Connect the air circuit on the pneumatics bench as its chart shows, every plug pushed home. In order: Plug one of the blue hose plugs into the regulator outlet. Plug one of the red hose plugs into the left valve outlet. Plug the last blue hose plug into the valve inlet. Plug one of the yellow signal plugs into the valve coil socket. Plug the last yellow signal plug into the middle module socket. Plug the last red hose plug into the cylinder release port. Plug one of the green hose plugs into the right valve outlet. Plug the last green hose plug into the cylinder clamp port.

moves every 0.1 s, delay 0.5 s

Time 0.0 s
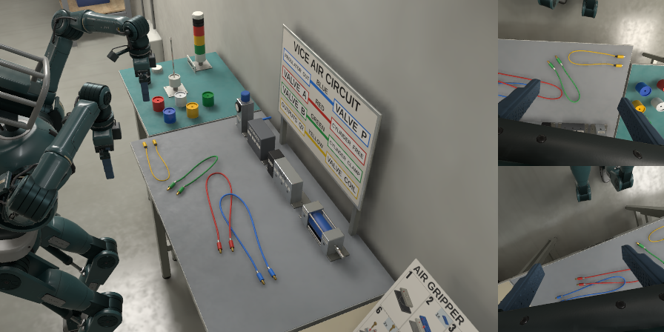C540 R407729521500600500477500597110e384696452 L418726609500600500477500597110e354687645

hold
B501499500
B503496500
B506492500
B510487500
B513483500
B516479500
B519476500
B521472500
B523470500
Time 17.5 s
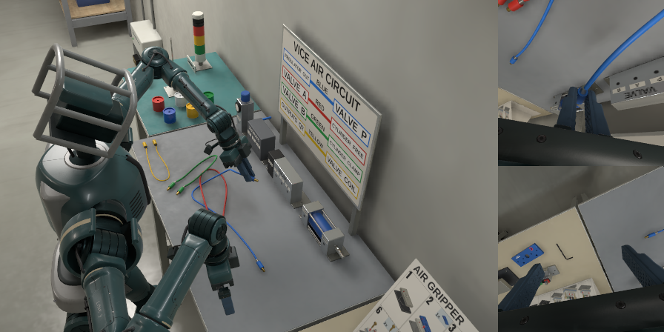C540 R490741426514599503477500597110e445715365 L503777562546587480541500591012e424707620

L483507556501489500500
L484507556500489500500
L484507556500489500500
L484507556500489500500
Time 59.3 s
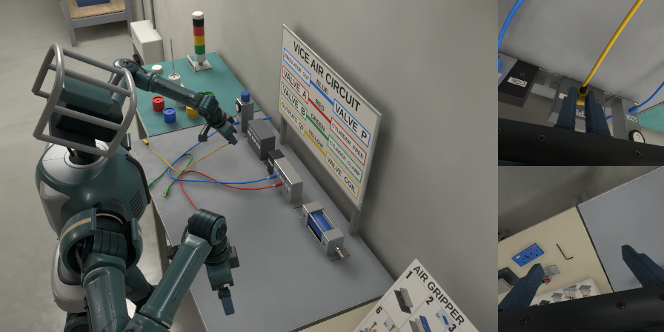C540 R490741426514599503477501597110e445714365 L491788619538588527444499583013e401721627

hold
hold
hold
hold
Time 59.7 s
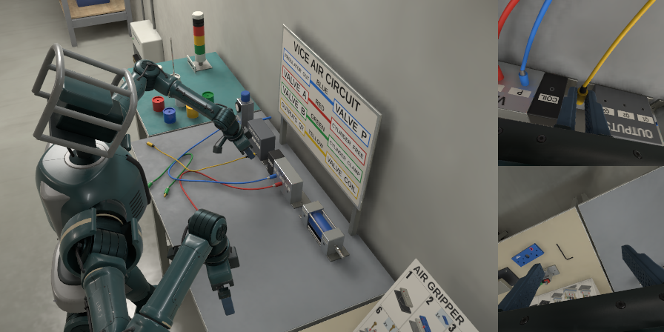C540 R490741426514599503477500597110e445715365 L505797610542588520458499591013e417721624

L504505494
L508511488
L511514486499500500500
L512512487
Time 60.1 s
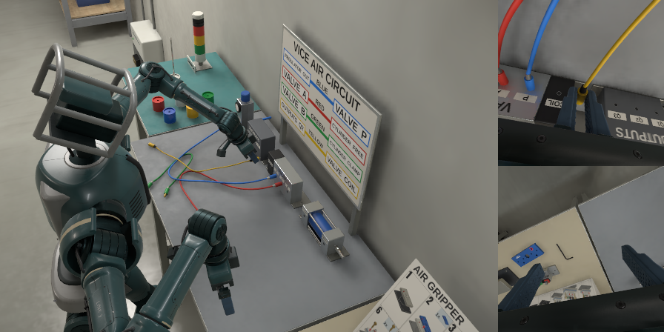C540 R490741426514599503477501597110e445715365 L508799609542589519460499592013e420722623

L512509492
L511504497
L507502499
hold
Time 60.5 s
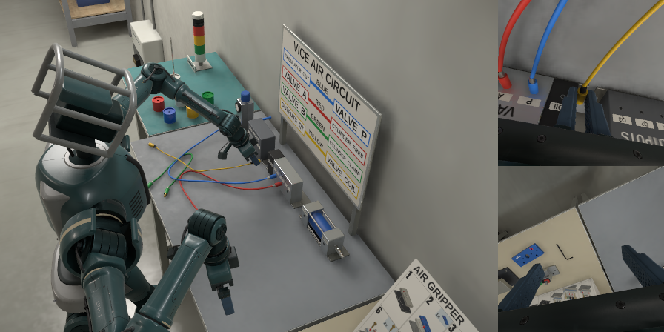C540 R490741426514599503477501597110e445715365 L510801606542589519460499592013e423723622

hold
hold
hold
hold
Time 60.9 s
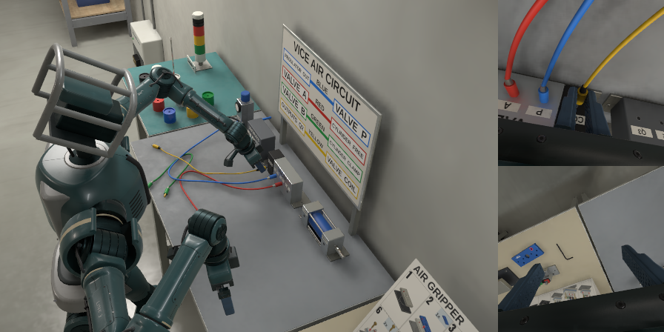C540 R490741426514599503477500597110e445715365 L515805603542589519460500591013e429725619

L501499502
L502499503
L504499502500501500500
L505500501
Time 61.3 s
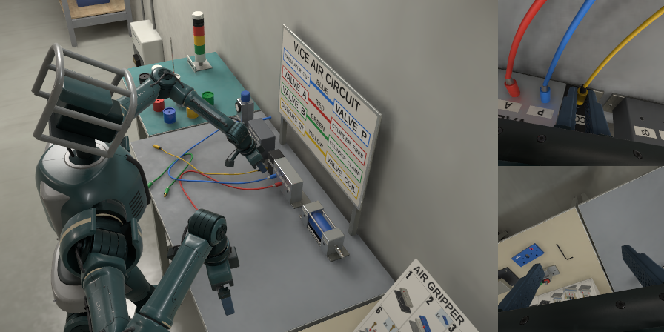C540 R490741426514599503477500597110e445715365 L515805603542589518460500592013e430725619

L506500502
L507500504
L509500505
L511500505e508497496
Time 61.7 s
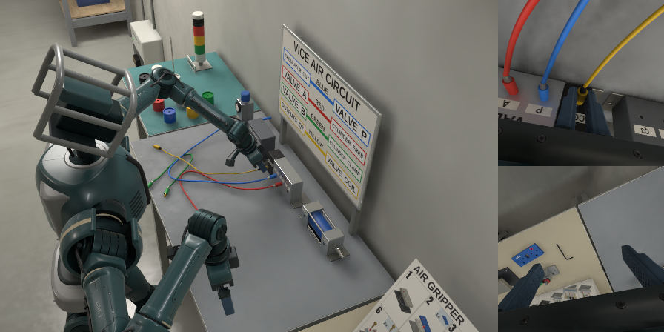C540 R490741426514599503477500597110e445715365 L516805604542589518460500592013e430725619

L513500507
L514499507
L513499507
hold
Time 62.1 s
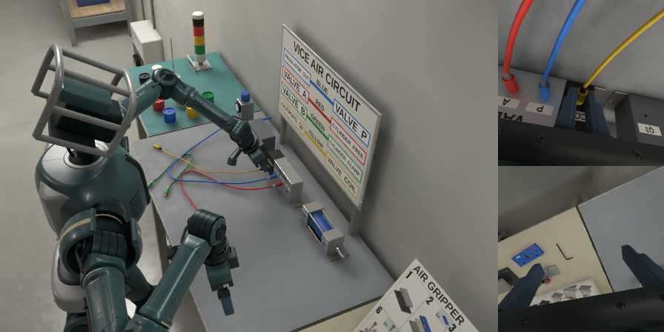C540 R490741426514599503477500597110e445715365 L518805604542589517461500592013e431725618

L509499505
L506499503
L503499502
L500499501
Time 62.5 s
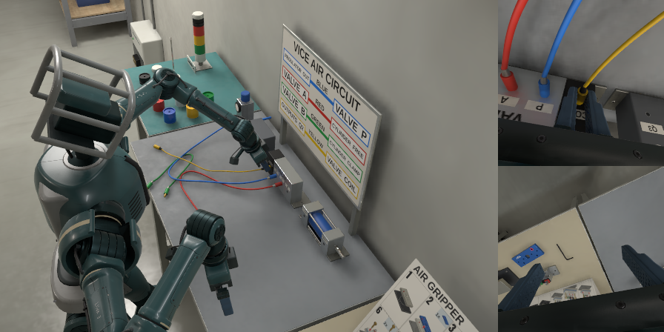C540 R489741425514599503477500597110e445715365 L519805604540590517461500592013e433724617

hold
hold
hold
L500499500501499500511
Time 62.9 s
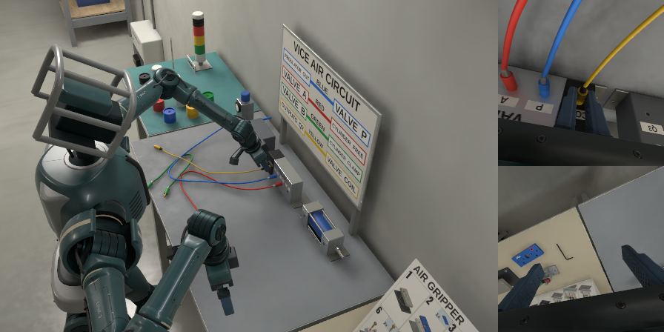C540 R490741426514599503477500597110e445715365 L519805604541590518461500592013e433724618

hold
L500500500500500500500
hold
L496494499500500500506
L489481495
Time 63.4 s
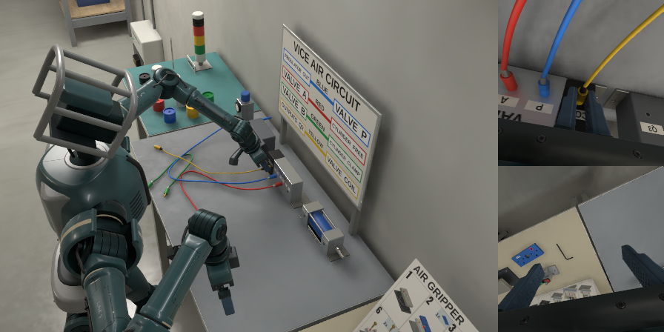C540 R490741426514599503477500597110e445715365 L519805604542589518461500592013e432725618

L479471496500496500500
L468469500500490500500
L458476508500481500500
L450487517499472501500e468493511
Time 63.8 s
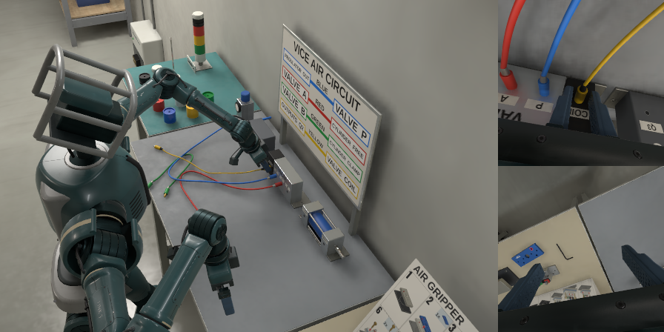C540 R490741426514599503477501597110e445715365 L519805605542589518460500592024e432724618

L446496523499467501500
L446499525500465501500
L446500525500465501500
L445500524499465501500
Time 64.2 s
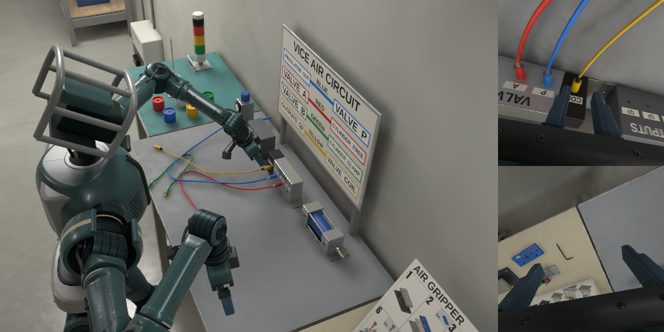C540 R490741426514599503477500597110e445715365 L510795603541589521454500589030e424721622

L445500524499465501500
L445500524499464501500
L445500524500464500500
L444500525500465501500
